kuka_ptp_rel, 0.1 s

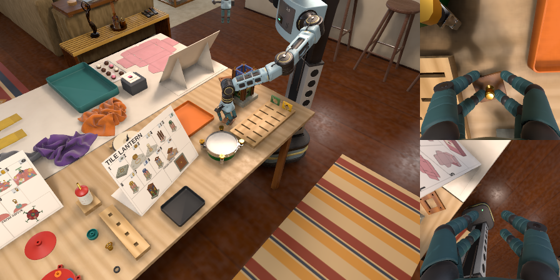R joints 89 82 -77 124 -84 100 -29, 379 -319 275, 1 0 -100, -31 -95 0, 36, tips 19 -26 131, 19 26 131, -19 26 131, -19 -25 131. L joints 66 37 -79 45 -101 74 -53, 580 370 31, 0 0 -100, 49 -87 0, 33, tips 19 25 131, 19 -25 131, -19 -14 129, -19 14 129. Torso joints 747. Base. Camera 979 1539 1157, -17 -67 -72, -97 26 -1

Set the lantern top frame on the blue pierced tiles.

R: PTP_REL {A1 0.25, A2 -1.11, A3 0.23, A4 0.09, A5 0.29, A6 0.38, A7 1.25}
R: GRIP(49.1)
R: SET_thumb({thumb_x 0.0, thumb_y -11.6, thumb_z 0.2})
R: SET_index({index_x 0.0, index_y 10.8, index_z 0.5})
R: SET_middle({middle_x 0.0, middle_y 12.7, middle_z 0.2})
R: SET_ring({ring_x 0.0, ring_y -11.8, ring_z 0.0})
L: PTP_REL {A1 0.79, A2 1.08, A3 0.08, A4 1.88, A5 -0.01, A6 1.14, A7 0.76}
L: GRIP(33.1)
